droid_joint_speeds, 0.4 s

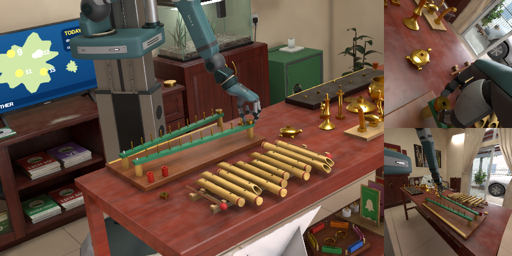R joints -81 65 94 -16 0, 134 596 871, 0 0 -100, 15 99 0, 9, tips 9 30 124, 20 64 125, 7 44 70. Torso joints 801. Base. Camera 1891 1069 1551, -87 -34 -36, -33 94 -10

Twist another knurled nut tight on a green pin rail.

[0.00, 0.00, 0.00, 0.00, 0.00, 0.85, -0.002, -0.041, 0.008, -0.007, 0.042, 0.007, 0.000, 0.000, 0.000, 0.000, 0.000, 0.000, 0.000]
